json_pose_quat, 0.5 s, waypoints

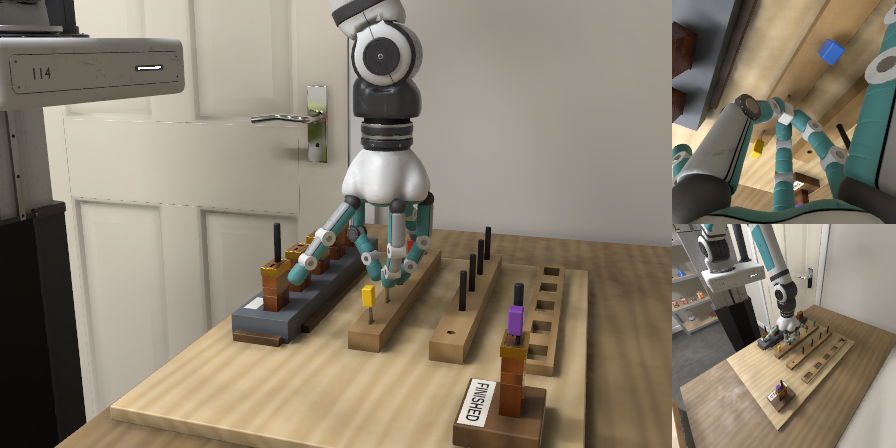R 536 106 76, 0 0 -100, 96 -27 0, 11, tips 0 -13 147, 113 -37 129, 9 11 148, -8 11 148, -113 -36 129. Base. Camera 853 -639 343, -44 86 -25, 89 46 -1
{"arm": {"position": [0.536, 0.106, 0.076], "rotation": [0.001, 0.795, 0.606, 0.000], "gripper": 0.011, "thumb": [0.000, -0.013, 0.147], "index": [0.113, -0.037, 0.129], "middle": [0.009, 0.011, 0.148], "ring": [-0.008, 0.011, 0.148], "little": [-0.113, -0.036, 0.129]}, "base": [0.000, 0.000, 0.000]}

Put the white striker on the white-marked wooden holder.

{"arm": {"position": [0.533, 0.103, 0.156], "rotation": [-0.003, 0.795, 0.606, 0.001], "gripper": 0.000, "thumb": [0.000, -0.006, 0.143], "index": [0.104, -0.034, 0.137], "middle": [0.004, 0.006, 0.143], "ring": [-0.005, 0.006, 0.143], "little": [-0.107, -0.034, 0.134]}}
